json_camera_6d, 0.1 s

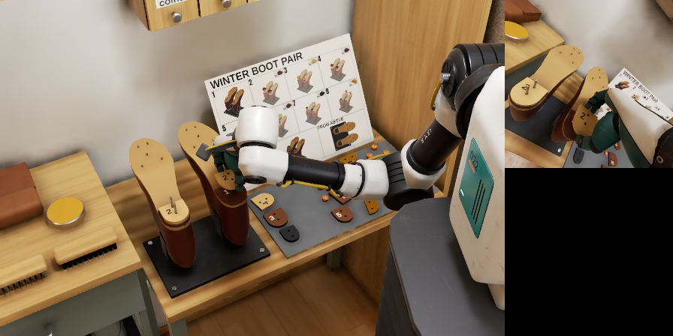R -44 17 1355, 5 74 68, -47 -58 66, 52, tips 16 13 124, 24 81 125, 6 81 125, -10 41 59, -21 41 53. Base. Camera 1912, -4 -73 -68
{"arm": {"position": [-0.044, 0.017, 1.355], "rotation": [-0.881, 0.348, -0.320, -0.471, -0.581, 0.664], "gripper": 0.052, "thumb": [0.016, 0.013, 0.124], "index": [0.024, 0.081, 0.125], "middle": [0.006, 0.081, 0.125], "ring": [-0.010, 0.041, 0.059], "little": [-0.021, 0.041, 0.053]}, "base": [0.000, 0.000, 0.000]}

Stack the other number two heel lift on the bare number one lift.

{"arm": {"position": [-0.044, 0.019, 1.357], "rotation": [-0.881, 0.348, -0.320, -0.471, -0.581, 0.664], "gripper": 0.038, "thumb": [0.016, 0.019, 0.124], "index": [0.024, 0.079, 0.125], "middle": [0.006, 0.078, 0.125], "ring": [-0.010, 0.041, 0.059], "little": [-0.021, 0.041, 0.054]}, "base": [0.000, 0.000, 0.001]}
